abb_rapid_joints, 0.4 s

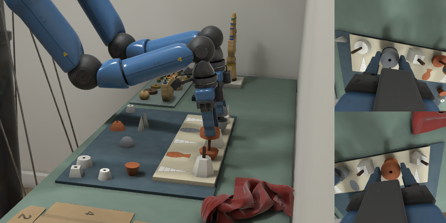R joints -12 28 80 -2 -99 11, 624 -109 874, 17 0 -99, 0 -100 0, 57. L joints -13 28 79 -2 -98 12, 622 99 869, 17 0 -99, 0 -100 0, 53. Torso joints 666. Base. Camera 789 -1463 1382, -20 93 -32, 98 22 1
T_ROB_R: MoveAbsJ [-11.8,28.3,80.4,-1.8,-99.1,11.3], vmax, fine, tool0;
T_ROB_R: g_MoveTo 57.1;
T_ROB_L: MoveAbsJ [-13.0,28.2,79.5,-2.3,-98.2,12.5], vmax, fine, tool0;
T_ROB_L: g_MoveTo 53.1;
Set_torso [666.3];
Set_base [0.0,0.0,0.0];

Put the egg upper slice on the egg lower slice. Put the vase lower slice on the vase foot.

T_ROB_R: MoveAbsJ [-12.0,26.8,75.3,-2.0,-92.2,11.6], vmax, fine, tool0;
T_ROB_R: g_MoveTo 51.3;
T_ROB_L: MoveAbsJ [-13.0,27.8,76.9,-2.3,-95.2,12.6], vmax, fine, tool0;
T_ROB_L: g_MoveTo 69.1;
Set_base [-0.1,0.0,0.0];
